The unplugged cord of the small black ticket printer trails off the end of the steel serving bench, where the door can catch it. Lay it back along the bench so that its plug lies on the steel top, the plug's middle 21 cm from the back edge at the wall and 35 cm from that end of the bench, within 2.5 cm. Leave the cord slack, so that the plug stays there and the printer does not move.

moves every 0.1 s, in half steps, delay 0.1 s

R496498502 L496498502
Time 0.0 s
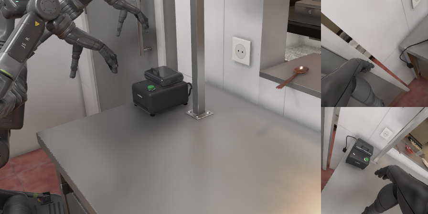C525 R447590508500600500594500533096t515488623i521606624m504606625r487607622l472604602e387591452 L467592623500600500406500467096t515512623i521394624m504394625r487393622l472396602e395575670

R494488501 L494488501e510510495
R492472499500500498500e484470498 L492470499500500498500e521520486
R492454499e474446497 L492450497e528520475
R494448501e472434497 L494446501e525516467
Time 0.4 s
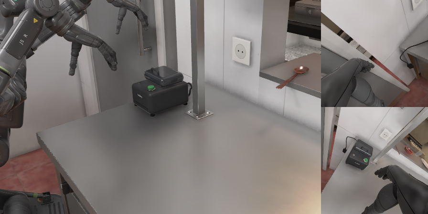C525 R447587508500600500594500533096t515488623i521606624m504606625r487607622l472604602e386589452 L466588623501600500406501467096t515512623i521394624m504394625r487393622l472396602e396576669

R498456502e478436496 L498458502e522516464
R504474504e485450495 L504480504500500502500e523524466
R506492503500500502500 L507498505e519530472
L504508504e513524485
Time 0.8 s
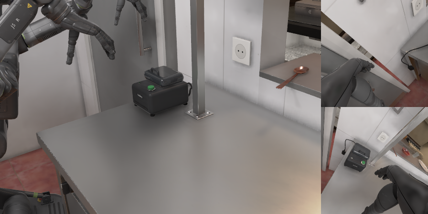C525 R446579508500600500594500533096t515488623i521606624m504606625r487607622l472604602e381576451 L466581623500600500406500467096t515512623i521394624m504394625r487393622l472396602e400579663

Le505510493
hold
hold
R504506502505500491500t500501501i500499501m500498500r500498500l500499501 L465494512497506492500e484502540
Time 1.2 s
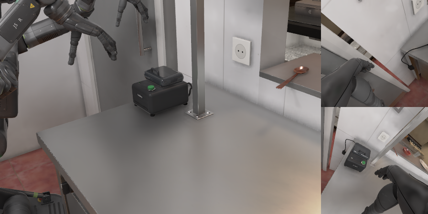C525 R447580508500600500594500533096t515488623i521606624m504606625r487607622l472604602e381575451 L467582623500600500406500467096t515512623i521394624m504394625r487393622l472396602e402583661

R519518504510498483500t500507501i500493501m500493500r500493500l500495503 L436496523492512483500e464512584
R546528515518494476500t500511501i500491501m500488500r500488500l500492504 L409496533489518475500e438512619
R571530527521490474500t500508501m500489500r500490500l501492504 L395498537487522473500e417508627
R592530531524488475500t500506500i500495500m500495500r500495500l500497501 L387498538487524471500e402514625
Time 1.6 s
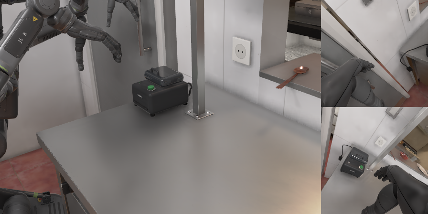C525 R454584510511599509593487535086t515496624i521598625m504597625r488598622l472598606e386586449 L455581627512599495404510475096t515512623i521394624m504394625r487393622l472396602e396584674

R602526532528486475500t500505501r500498500l500498501 L383502538485524471500e403536610
R602514530530488475500t500514501i500493501m500498500 L389502535485524473500e407548592
R598500530531492473500t500501500i500499500m500499500e538552516 L397500533487522475500
R586482535529496469500t500497499e551558527 L414498527490518479500
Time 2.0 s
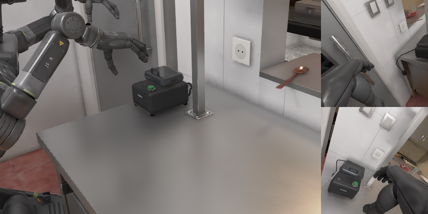C525 R474589516525592528586465538072t515506625i521592626m504594625r488594622l472595607e397602451 L435582634529594483405528488096t515512623i521394624m504394625r487393622l472396602e377590696

R577468546527500467500e566564539 L432500521492514483500
R567460568521506470500e582554554 L459500514
R559456586515512474500t500499500
R551458601508520481500
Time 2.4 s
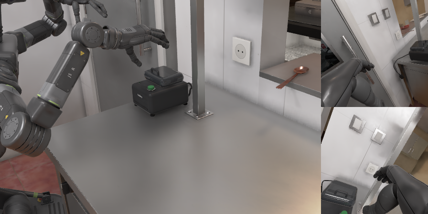C525 R490583527543580542577443530078t515500624i521593625m504593625r488594622l472595607e409613459 L424582637537590477407537494096t515512623i521394624m504394625r487393622l472396602e364597706

R549462610505528489500
R546468612504534496500
R544476612506540499500
R539486609510542501500
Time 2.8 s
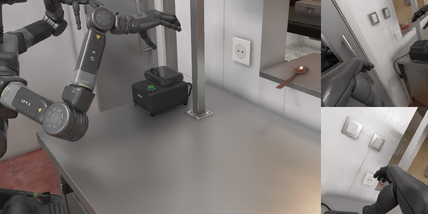C525 R501577548555576536577438513078t515500624i521593625m504593625r488594622l472595607e429615478 L424582637537590477407536494096t515512623i521394624m504394625r487393622l472396602e364597706

R537494607512542503500
R531504605515542505500
R525514608517540504500
R519526611518540502500
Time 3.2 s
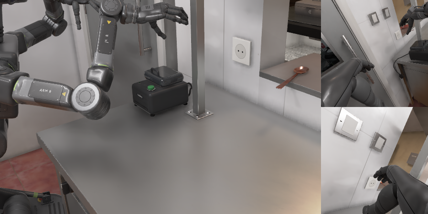C525 R508576569561574526579440486078t515500624i521593625m504593625r488594622l472595607e443612503 L424582637537590476407536494096t515512623i521394624m504394625r487393622l472396602e364597706

R514536613518538500500
R507546610518536500500e504504620
R501556606520536500500e494508615
R496566599522534500500e489510606
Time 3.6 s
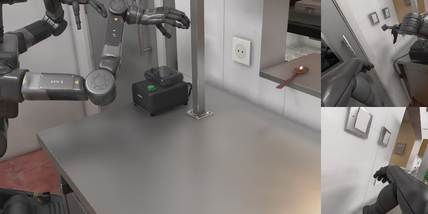C525 R512584591566572519572445459078t515500624i521593625m504593625r488594622l472595607e447612528 L424582638537590476407536494096t515512623i521394624m504394625r487393622l472396602e364597706

R491578593522532498500e482518600
R490586581524530498500e475528591
R485592572526530499500e469536588
R482604558528530501500e466544578 L498498496
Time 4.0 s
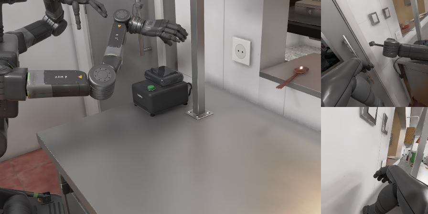C525 R511600609571569515560452436078t515500624i521593625m504593625r488594622l472595607e443615548 L424582638537590476407536494096t515512623i521394624m504394625r487393622l472396602e364597706

R483610546530528503500e468540562
R483614528531528505500e478528538
R483616514531528507500e486516522
R483620496529528511500e493516509
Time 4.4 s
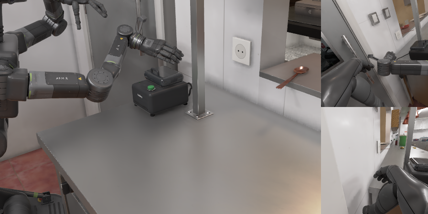C525 R507622617572567515547468418078t515500624i521593625m504593625r488594622l472595607e437622560 L424582638537590476407536494096t515512623i521394624m504394625r487393622l472396602e364597706

R486618485527528513500e496514500
R489616473526528515500e499518492
R492614465524526518500e495530490
R496610456520524520500e487546487
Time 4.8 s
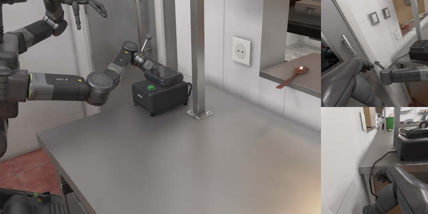C525 R505646615569571514531487406078t515500624i521593625m504593625r488594622l472595607e437626560 L424582638537590476407536494096t515512623i521394624m504394625r487393622l472396602e364597706

R497608450516522522500
R503600447514520523500
R507588449512518523500
R507572455510516519500
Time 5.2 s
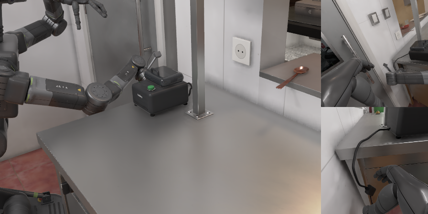C525 R505667605560579513518502402078t515500624i521593625m504593625r488594622l472595607e434635557 L424582638537590476407536494096t515512623i521394624m504394625r487393622l472396602e364597706

R506550465508512515500
R504526478505508508500
hold
hold
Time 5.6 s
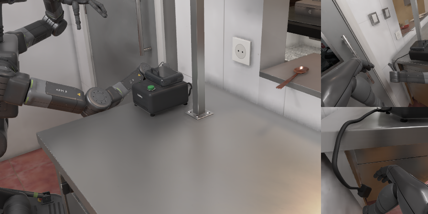C525 R506676600554583512510508401078t515500624i521593625m504593625r488594622l472595607e433638555 L424582638537590476407536494096t515512623i521394624m504394625r487393622l472396602e364597706

hold
R498498498
hold
L497496494
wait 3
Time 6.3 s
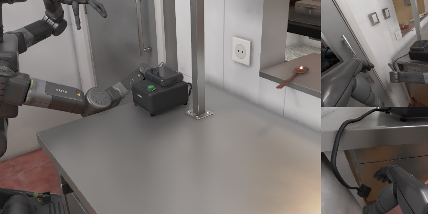C525 R506676600554583512510507401078t515500624i521593625m504593625r488594622l472595607e433638555 L424582637537590476407536494096t515512623i521394624m504394625r487393622l472396602e364597706

R508508499502502500500t500503500i500497500m500497500r500497500l500498501 L500496498
R518520500504504498500t500506500i500495500m500495500r500495500l500496502
R524530500506506495500i500495500m500495500r500495500e498484522
R526532499505508493500t500505500i500495500m500495500r500495500l501496501e500480524
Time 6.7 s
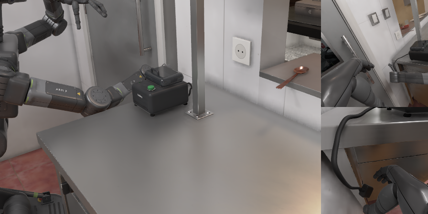C525 R508679600555582512508509401071t515504624i521590625m504590625r488591622l472592608e433638556 L424581637537590476407536494096t515512623i521394624m504394625r487393622l472396602e364597706

R524528498506508495500t500505500i500495500m500495500r500495500l501494501e499476528
R520524500t500505500i500495500m500495500r500495500l500494500e495478531
R514514499502502498500t500505500i500495500m500495500r500495500l500495500e494480525
R506508499t500505500i500495500m500495500r500495500l500496500e496486519 L498498496
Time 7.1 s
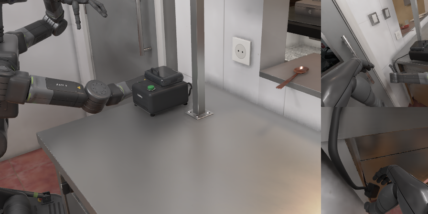C525 R513685600558581512504511401059t515510624i521584625m504584625r488585622l473585609e433634561 L424581637537590476407536494096t515512623i521394624m504394625r487393622l472396602e364597706

R502502498t500504500i500495500m500495500r500495500l500495500
Rt500504500i500495500m500495500r500495500l500495500
Rt500504500i500495500m500495500r500495500l500495500
Rt500504500i500495500m500495500r500495500l500495500
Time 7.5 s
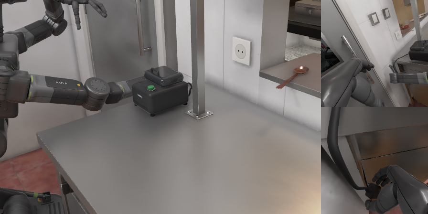C525 R514686600558580512504511401049t515514624i521578625m504578625r488579622l473579609e432632563 L424581637537590476407536494096t515512623i521394624m504394625r487393622l472396602e364597706

Rt500504500i500495500m500495500r500495500l500495500
Rt500499500i500495500m500499500r500495500l500495500
Ri500495500r500495500l500495500
R497496494i500495500r500495500l500495500
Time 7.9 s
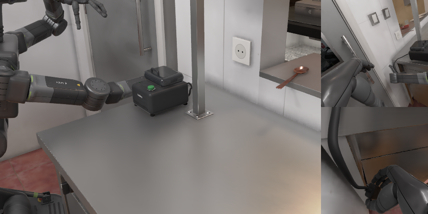C525 R514686600558580512504511401043t515516624i521572625m504575626r488573622l473573609e432632563 L424581637537590476407536494096t515512623i521394624m504394625r487393622l472396602e364597706

Ri500495500r500495500l500495500
R498496496i500497500r500495500l500495500
Rt501511499i500496499m500497499r500498500l500499500
Rt501522496i500492497m500494498
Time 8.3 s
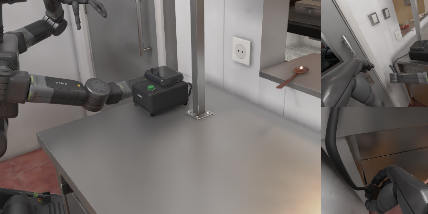C525 R513686600558580512504511401043t515514624i521568626m504575626r488566622l472567609e432633563 L424581637537590476407536494096t515512623i521394624m504394625r487393622l472396602e364597706

Rt502528494i500488496m500493498
Rt502523495i499486496m500493498
Rt501521495i499484496m500490498r500498500l500499500
Rm501489498l500498500e508486497
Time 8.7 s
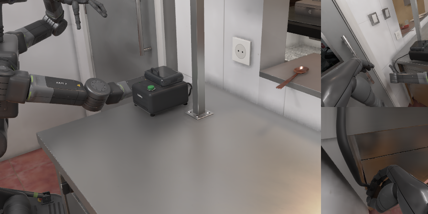C525 R513686600558580512504511401033t516523623i521568625m504574625r488567622l472568609e432632563 L424581637537590476407536494096t515512623i521394624m504394625r487393622l472396602e364597706

Rt501521495i499484496r500497500
Re510478499
hold
Re504480502
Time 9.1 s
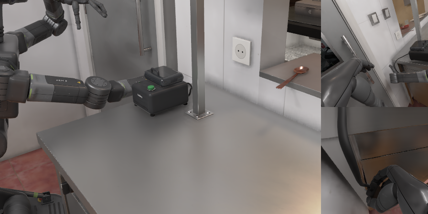C525 R514686600559580512505511401033t515522624i521567625m504573625r488564622l472566609e434630562 L424581637537590476407536494096t515512623i521394624m504394625r487393622l472396602e364597705

hold
hold
hold
hold
R490482503494496503500
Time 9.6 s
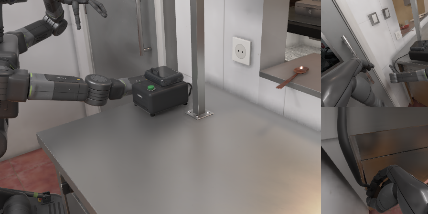C525 R514686600558580512504511401033t515522624i521567625m504573625r488564622l472566609e435628562 L424581637537590476407536494096t515512623i521394624m504394625r487393622l472396602e364597706

R485464510488490503500
R479442514480482502500
R475430515476476502500
R475420513474472505500
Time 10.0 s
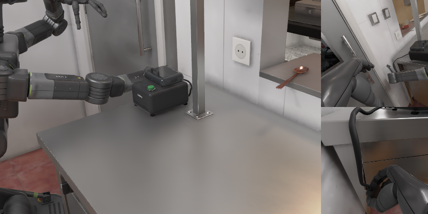C525 R511678602556582509513502401033t515522624i521567625m504573625r488564622l472566609e436626561 L424581637537590476407536494096t515512623i521394624m504394625r487393622l472396602e364597706

R477412512476468504500
R479410508476466504500
R479410506478464504500e522448464
R480408502480462504500e522442458
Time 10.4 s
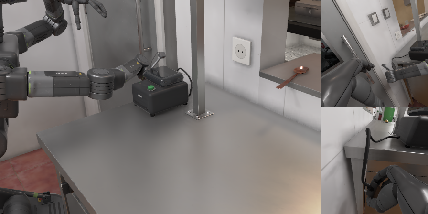C525 R506662605552585507534487407033t515522624i521567626m504573625r488564622l472566609e440619555 L424581637537590476407536494096t515512623i521394624m504394625r487393622l472396602e364597706

R480408498482462504500e519442454
R479408494482462504500e517446452
R479406490482462504500e515444450
R476402484482462504500e512440444
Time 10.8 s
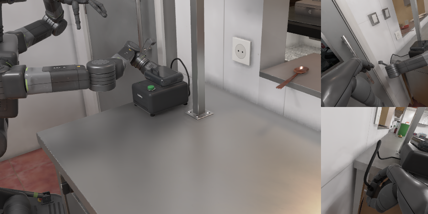C525 R502645605548588509557477421033t516522624i521567626m504573625r488564622l472566609e445608546 L424581637537590476407536494096t515512623i521394624m504394625r487393622l472396602e364596706

R476402478482462504500e508440441
R475402470482462504500e504440437
R476400462480462502500e499440432
R477396450478464502500e494440426
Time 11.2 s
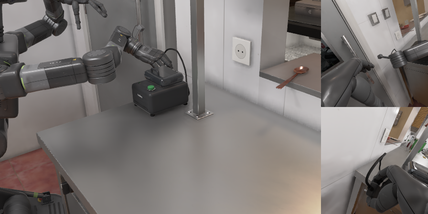C525 R497626600543590509576470442033t516522624i521567626m504573625r488564622l472566609e446596534 L424581637537590476407536494096t515512623i521394624m504394625r487393622l472396602e364597706

R478398442476466502500e490444423
R481400432476468502500e483444417
R482404421476468502500
R487410413476472502500
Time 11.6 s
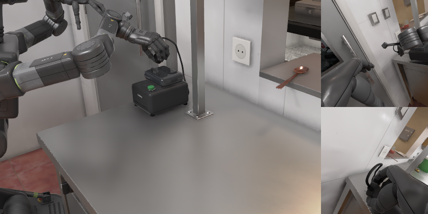C525 R494607588540592504587464466033t516522624i521567626m504573625r488564622l472566609e444584519 L424582637537590476407536494096t515512623i521394624m504394625r487393622l472396602e364597706

R490420404476474504500
R497434396477478506500
R501446389477480506500e463488409
R506460385477482508500e459494410
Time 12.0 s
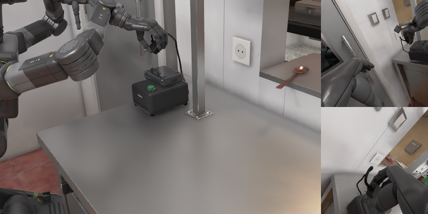C525 R492593569536593496592464487033t516522624i521567626m504573625r488564622l472566609e439578501 L424581637537590476407536494096t515512623i521394624m504394625r487393622l472396602e364597706

R510474384479484510500t500521495m500490497e459504418
R516494382481486512500e462520423
R520508383481486512500e460524428
R526524385479484512500
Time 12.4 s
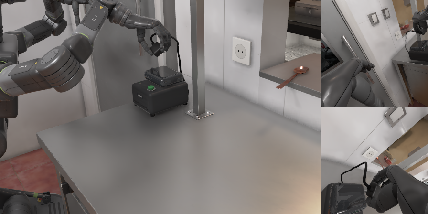C525 R495589546530594487595470502033t515522624i521567626m504573625r488564622l472566609e431579484 L424582637537590476407536494096t515512623i521394624m504394625r487393622l472396602e364597706

R529538390479484514500
R532554398479484514500
R535562406479484514500
R541572413477484512500
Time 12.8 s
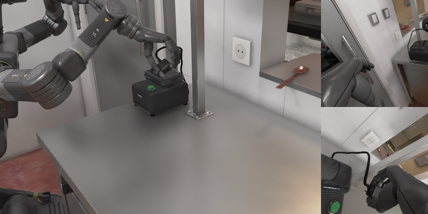C525 R500598525523594477597480516033t515522624i521567626m504573625r488564622l472566609e424585473 L424581637537590476407536494096t515512623i521394624m504394625r487393622l472396602e364597706

R546576421477482512500
R555578430477482510500
R562576435477482508500e504512502
R570572439477482506500
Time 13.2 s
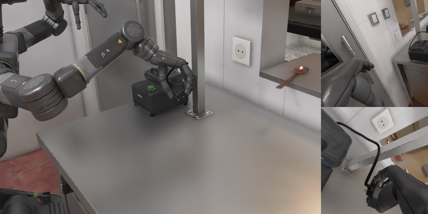C525 R511613509519592465595492530033t515522624i521567626m504573625r488564622l472566609e421592469 L424581637537590476407536494096t515512623i521394624m504394625r487393622l472396602e364597706

R578564442476482504500
R589556447476484500500
R597544450476484496500
R598532454477486492500
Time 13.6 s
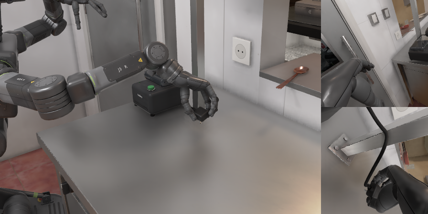C525 R527626496521586453591501541033t515522624i521567626m504573625r488564622l472566609e426594473 L424581637537590476407536494096t515512623i521394624m504394625r487393622l472396602e364596706

R594520456479488490500
R586512461481490488500
R577506466484492486500
R566502473486494485500
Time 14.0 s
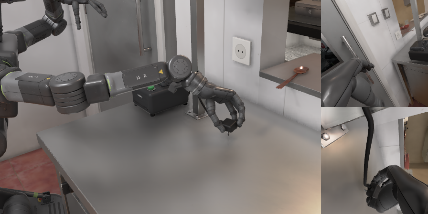C525 R545630488529577444588502548032t515522624i521566625m504572625r488564622l472566609e434596484 L424581637537590476407536494096t515512623i521394624m504394625r487393622l472396602e364596706

R556500474486496485500t499523495i499484495m501489497r500498500l500498500
R546502477486496485500
R538504480488496485500
R531502487491496487500t500523493l500499500
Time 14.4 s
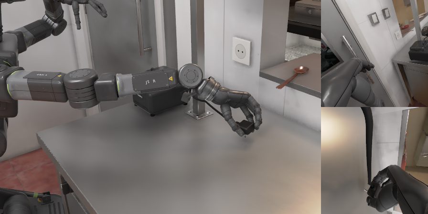C525 R556631483537569438586499551029t515523624i521563625m504570625r488562622l472565609e440598496 L424581637537590476407536494096t515512623i521394624m504394625r487393622l472396602e364596706

R521500492491496491500
R504498504494492499500
R487498515497488508500
R472496525500482518500
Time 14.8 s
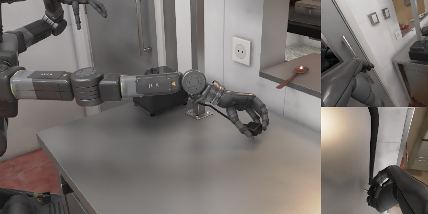C525 R560632482543564436584499555029t515523624i521563625m504570625r488562622l472564609e443600503 L424581637537590476407536494096t515512623i521394624m504394625r487393622l472396602e364596706

R465494534500476524500
R462492540501474528500
R462492542501472528500
R462492544501472528500
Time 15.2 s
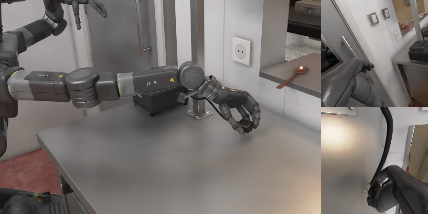C525 R554632488541571443573512567029t514523624i521563625m504570625r488562622l472564609e441598498 L424581637537590476407536494096t515512623i521394624m504394625r487393622l472396602e364596706

R462492544499472528500
R464492540499474528500
R467494536499478526500
R471498531500484520500
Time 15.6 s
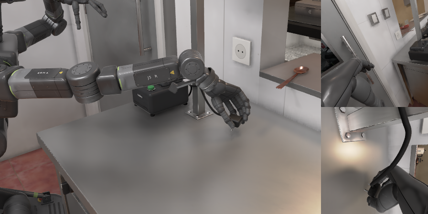C525 R548631496537578450556524579029t514523624i520563625m504570625r488562622l472564609e442596501 L424581637537590476407536494096t515512623i521394624m504394625r487393622l472396602e363596706

R475502527499490512500t502523494i500488496m500490497
R480504518
R483506512500498502500
R489504507
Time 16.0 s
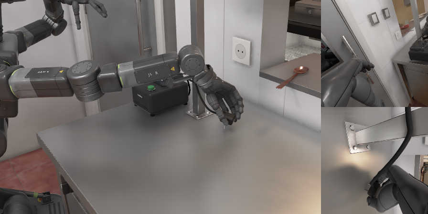C525 R544633501534581452549529583029t514523624i521563625m504570625r488562622l472564609e442595502 L424581637537590476407536494096t515512623i521394624m504394625r487393622l472396602e364596706

R492500505
hold
hold
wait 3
R496496504e500492500
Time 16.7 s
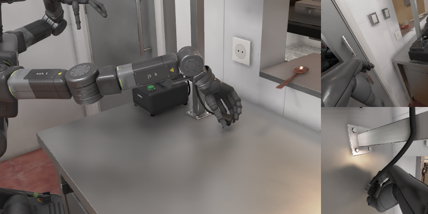C525 R543633501534581452548528583029t515523624i521563625m504570625r488562622l472564609e442596499 L424581637537590476407536494096t515512623i521394624m504394625r487393622l472396602e364596706

Re500492500
hold
R496494500
hold
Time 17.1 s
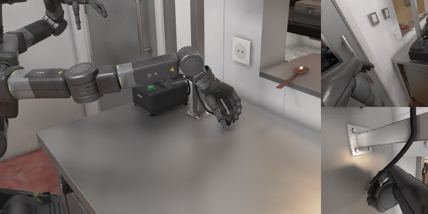C525 R543633502534581452548528583029t515523624i521563625m504570625r488562622l472564609e441595499 L424581637537590476407536494096t515512623i521394624m504394625r487393622l472396602e364597706

Rt502523494r500498499
Rt502521495i499489497m501491497
Rt501509498i500495499m500496499r500499500
R496498502t499500500i500501500m500501500r500501500
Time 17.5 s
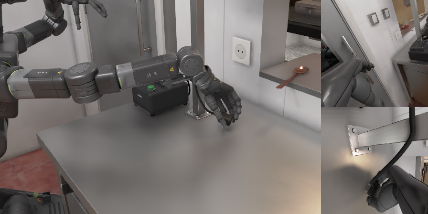C525 R543633501534581452548528583029t515523624i521563625m504570625r487562622l472564609e441595498 L424581637537590476407536494096t515512623i521394624m504394625r487393622l472396602e364597706

R496498502t499499500r500502500l500501500
Rt499499500i500502500m500502500r500503500l500502500
Rt500499500i500502500m500502500r500503500l500503500
Rt500497500i500504500m500504500r500505500l500505500
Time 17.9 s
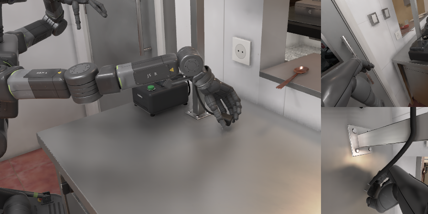C525 R543633502534581452548528583033t514520624i521565625m504572625r487564622l472565609e441595498 L424581637537590476407536494096t515512623i521394624m504394625r487393622l472396602e364597706

Rt500491500i500515500m500511500r500514500l500513500
Rt501484500i499523500m500517500r500520500l500521500
Rt501483500i499527499m500518500r500517501l500519500
Rt500489500i499519499m500510500r500515500l501513499
